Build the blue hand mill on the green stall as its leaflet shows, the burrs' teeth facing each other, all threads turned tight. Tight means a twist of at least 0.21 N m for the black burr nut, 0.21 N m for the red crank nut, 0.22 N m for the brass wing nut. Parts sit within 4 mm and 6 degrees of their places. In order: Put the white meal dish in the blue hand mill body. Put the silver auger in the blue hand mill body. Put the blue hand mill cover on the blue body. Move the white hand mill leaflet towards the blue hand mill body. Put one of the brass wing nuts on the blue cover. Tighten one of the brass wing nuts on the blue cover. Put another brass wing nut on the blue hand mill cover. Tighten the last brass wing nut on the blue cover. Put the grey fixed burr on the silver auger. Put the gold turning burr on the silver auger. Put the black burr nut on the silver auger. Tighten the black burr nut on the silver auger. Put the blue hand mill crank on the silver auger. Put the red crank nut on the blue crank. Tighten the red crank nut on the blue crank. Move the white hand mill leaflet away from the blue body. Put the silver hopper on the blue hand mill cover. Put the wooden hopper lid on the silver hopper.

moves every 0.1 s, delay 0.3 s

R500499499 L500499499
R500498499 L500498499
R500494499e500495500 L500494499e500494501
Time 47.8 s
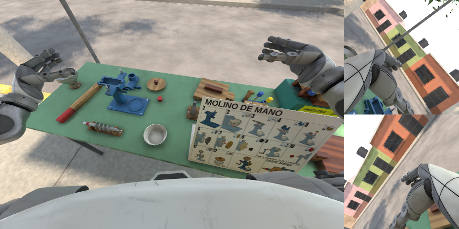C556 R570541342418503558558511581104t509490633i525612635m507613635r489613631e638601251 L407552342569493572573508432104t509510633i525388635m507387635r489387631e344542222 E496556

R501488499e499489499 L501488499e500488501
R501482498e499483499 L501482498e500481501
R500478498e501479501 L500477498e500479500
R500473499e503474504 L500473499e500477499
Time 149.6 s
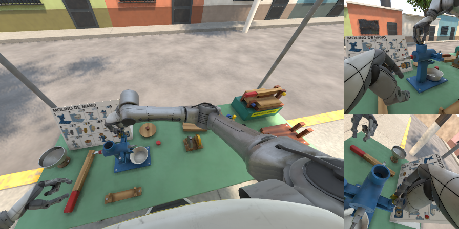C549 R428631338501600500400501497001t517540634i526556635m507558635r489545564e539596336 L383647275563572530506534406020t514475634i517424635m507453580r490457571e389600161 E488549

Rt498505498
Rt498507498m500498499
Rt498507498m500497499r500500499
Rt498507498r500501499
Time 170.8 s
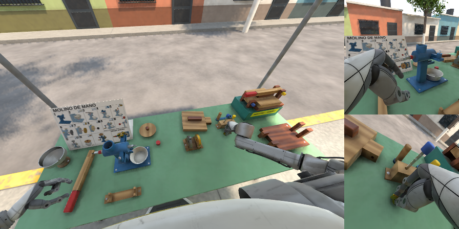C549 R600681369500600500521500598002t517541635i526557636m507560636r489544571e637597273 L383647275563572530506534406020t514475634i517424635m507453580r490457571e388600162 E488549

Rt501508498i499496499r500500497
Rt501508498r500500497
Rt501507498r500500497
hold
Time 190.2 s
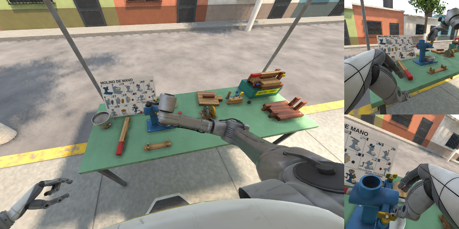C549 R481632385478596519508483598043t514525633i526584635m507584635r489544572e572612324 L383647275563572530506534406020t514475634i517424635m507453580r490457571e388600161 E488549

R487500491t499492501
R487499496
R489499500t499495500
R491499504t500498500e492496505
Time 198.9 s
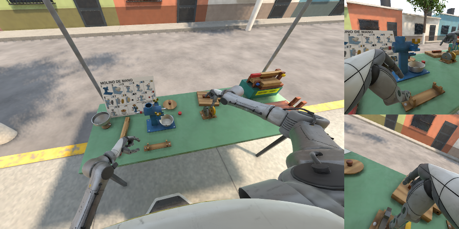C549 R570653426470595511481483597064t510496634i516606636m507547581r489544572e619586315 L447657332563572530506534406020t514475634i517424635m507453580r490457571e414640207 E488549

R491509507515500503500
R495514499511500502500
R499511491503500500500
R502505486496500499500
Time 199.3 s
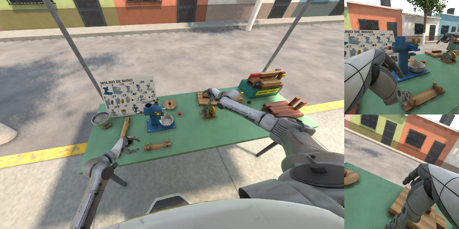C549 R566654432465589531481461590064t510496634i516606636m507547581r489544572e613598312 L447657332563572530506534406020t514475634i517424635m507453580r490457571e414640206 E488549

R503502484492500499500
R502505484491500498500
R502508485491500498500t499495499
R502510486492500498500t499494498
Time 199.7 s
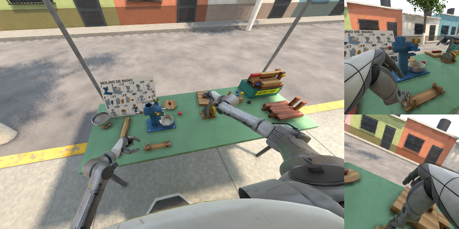C549 R566657428466589528481464591061t510500635i516606636m507547581r489544572e614600309 L447657332563572530506534406020t514475634i517424635m507453580r490457571e414640207 E488549

R501513487492500498500t499493498
R501513489492500499500t499492498
R502514491492500499500
R501515493493500498500t499494499
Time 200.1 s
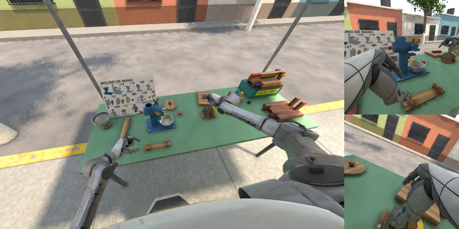C549 R567662422468594516480477595062t510499634i516606636m507547581r489544572e617597310 L447657332563572530506534406020t514475634i517424635m507453580r490457571e414640207 E488549

R500513495494500498500t500498500
R500514495494500499500
R500512497494500499500t500501500
R499511498495500498500t500502501
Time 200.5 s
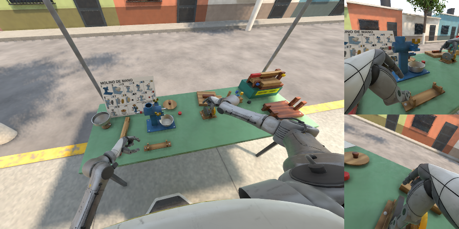C549 R568668419470595507480487597068t509493633i516606636m507547581r489544572e616595312 L447657332563572530506534406020t514475634i517424635m507453580r490457571e414640207 E488549

R499508499496500499500t500503501
R499504498
R500497497501500500500t500503500
R500492496503500500500
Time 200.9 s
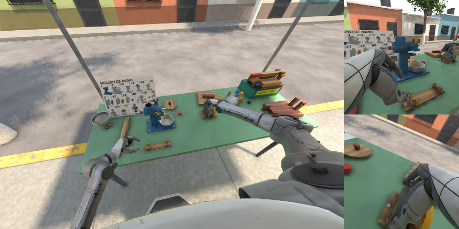C549 R568673418471596499480495598066t509494634i516606636m507547581r489544572e613594316 L447657332563572530506534406020t514475634i517424635m507453580r490457571e414640207 E488549

R500492497503500500500
Rt500499500
R499498499
L499500499
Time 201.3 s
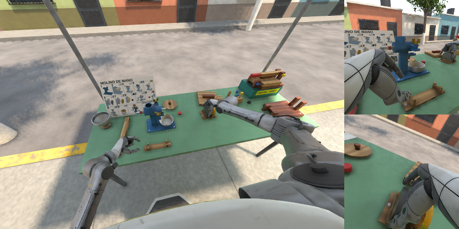C549 R568672417471596501480493598064t510497634i516606636m507547581r489544572e615594314 L447657332563572530506534406020t514475634i517424635m507453580r490457571e414640207 E488549

R500499499499500500500
R500500499494501499500
R500502500489502497500
R499502500486502497500e486487522
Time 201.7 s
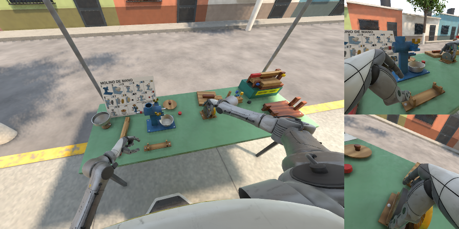C549 R568672417471596501480493598065t510496634i516606636m507547581r489544572e615594314 L447657332563572530506534406020t514475634i517424635m507453580r490457571e414640206 E488549

R500502500486502496500
R501501500486502496500
R500502499487502497500
R500500499492501498500
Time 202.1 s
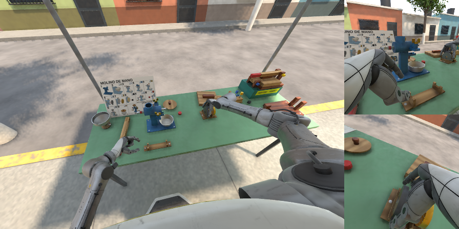C549 R569673417475595482484514598065t510496634i516606636m507547581r489544572e610589321 L447657332563572530506534406020t514475634i517424635m507453580r490457571e414640206 E488549

hold
hold
hold
Rt500502500i500497500
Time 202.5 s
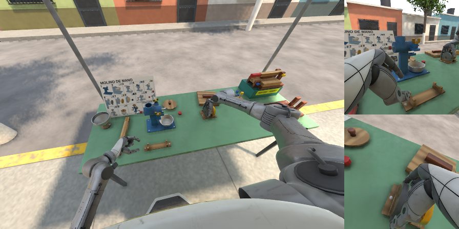C549 R569674416477594473485524596065t510496634i516606636m507547581r489544572e606588326 L447657332563572530506534406020t514475634i517424635m507453580r490457571e414640206 E488549

Rt501506500i500494500
Rt502509500i500491500
R499499499t502510500i500490500
Rt502510500i500495500
Rt500504500i500495500m500500499r500500499
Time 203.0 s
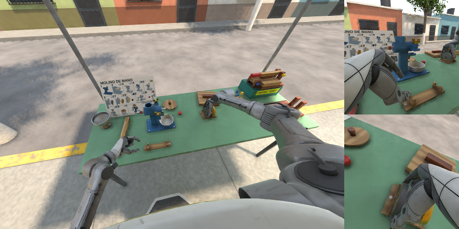C549 R569674416477594473485524596056t511502634i516600636m507547581r489544572e605588326 L447657332563572530506534406020t514475634i517424635m507453580r490457571e414640206 E488549

Rt500517500i501482500m500500497r500500497
Rt501530498i502468498m500500496
Rt502534496i503464496r500500497
Rt502536495i503463495m500500497r500500497
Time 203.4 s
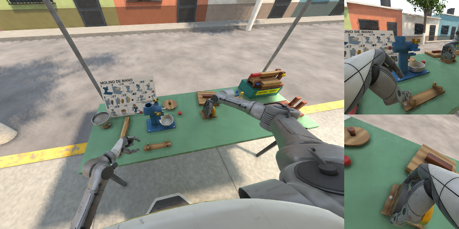C549 R569674416477594473485524596050t511506634i516598635m507547579r489544570e605588326 L447657332563572530506534406020t514475634i517424635m507453580r490457571e414640206 E488549

R499492498t502535495m500500497r500500497
R499482498t502535495m500500497r500500497
R499472499t502535495m500500497r500501497
R499464498501499501500t502535495m500500497r500501497
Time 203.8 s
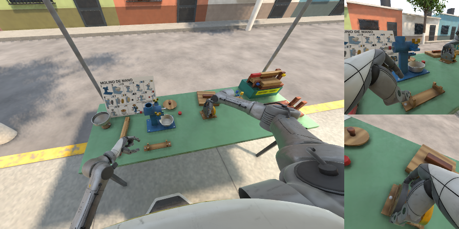C549 R569673416477594473485524596048t511507634i517597636m507547575r489544566e606587325 L447657332563572530506534406020t514475634i517424635m507453580r490457571e414640206 E488549

R496466488505496504500t502535495m500500497r500501497
R492474472513492510500t502535495m500500497r500501497e539491469
R489481458519489515500t502535495m500500497e545497456
R488483452521487517500t502535495m500501498r500501499e541499453
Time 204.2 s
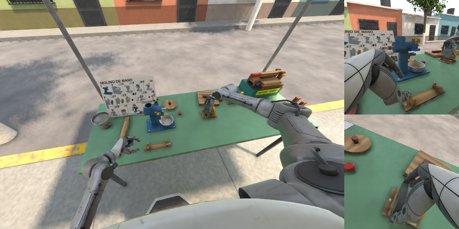C549 R568661413475594478481518597048t511507634i517597636m507547571r489545562e614582322 L447657332563572530506534406020t514475634i517424635m507453580r490457571e414640206 E488549

R488485455522491515500t502535495m500501498r500501499e532512449
R487488461524497512500t502535495e520539439
R486490465526502509500t502535495
R488491467528507507500t502535495
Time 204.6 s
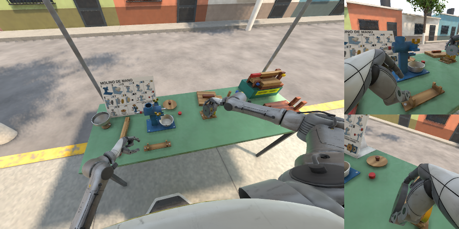C549 R562654397458591503467482593049t511507634i517596636m507548568r489546560e630583302 L447657332563572530505534406020t514475634i517424635m507453580r490457571e413640206 E488549

R491492469529510507500t502535495
R493494469529511506500t502535495
R493495471529511505500t502536494
R492496473528510505500t503536494
